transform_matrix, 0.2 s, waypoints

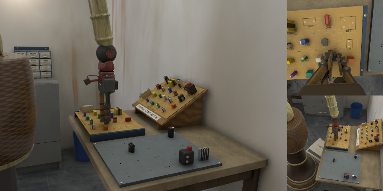R 476 -87 48, 0 0 -100, -33 -94 0, 14. Camera -152 -984 412, 67 71 -23, 73 -68 4
matrix: 0.944 -0.331 0.002 0.476 -0.331 -0.944 -0.004 -0.087 0.003 0.003 -1.000 0.048; gripper: 0.014

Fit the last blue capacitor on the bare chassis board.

matrix: 0.944 -0.331 0.003 0.476 -0.331 -0.944 -0.004 -0.087 0.004 0.003 -1.000 0.044; gripper: 0.008
